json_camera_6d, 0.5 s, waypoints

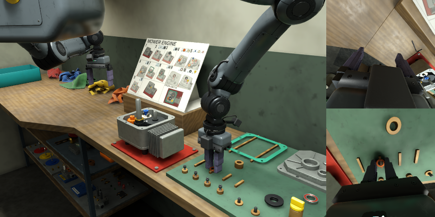R 161 184 903, 4 94 33, 65 23 -73, 25. L -291 -121 1325, 4 94 34, 94 8 -34, 94. Base. Camera 521, -4 -94 -34
{"right": {"position": [0.161, 0.184, 0.903], "rotation": [0.763, -0.245, 0.599, 0.646, 0.231, -0.728], "gripper": 0.025}, "left": {"position": [-0.291, -0.121, 1.325], "rotation": [0.345, -0.333, 0.878, 0.938, 0.084, -0.336], "gripper": 0.094}, "base": [0.000, 0.000, 0.000]}

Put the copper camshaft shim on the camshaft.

{"right": {"position": [0.150, 0.107, 0.886], "rotation": [0.762, -0.250, 0.597, 0.646, 0.242, -0.724], "gripper": 0.017}, "left": {"position": [-0.291, -0.121, 1.325], "rotation": [0.345, -0.333, 0.878, 0.938, 0.084, -0.337], "gripper": 0.094}, "base": [0.000, 0.000, 0.000]}
